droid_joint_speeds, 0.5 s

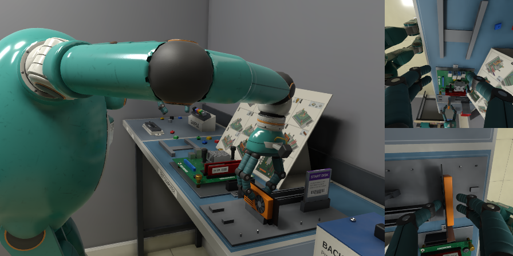R joints 69 82 -63 99 -85 87 33, 430 -380 917, -11 1 -99, -99 0 11, 28, tips 0 -23 146, 12 22 147, -12 22 146. L joints 80 76 -58 117 -72 74 58, 407 166 1013, 0 -38 -93, 100 0 0, 68, tips 0 43 145, 12 -42 147, -12 -42 147. Torso joints 476. Base. Camera 45 -966 1223, 35 91 -23, 94 -35 2

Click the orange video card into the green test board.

[0.00, 0.00, 0.00, -0.01, 0.00, 0.00, 0.00, 0.89, 0.000, 0.016, 0.000, 0.000, -0.015, 0.000, 0.000, -0.013, 0.000, 0.00, 0.00, 0.00, 0.00, 0.00, 0.00, 0.00, 0.46, 0.000, 0.000, 0.000, 0.000, 0.000, 0.000, 0.000, 0.000, 0.000, 0.000, 0.000, 0.000, 0.000]
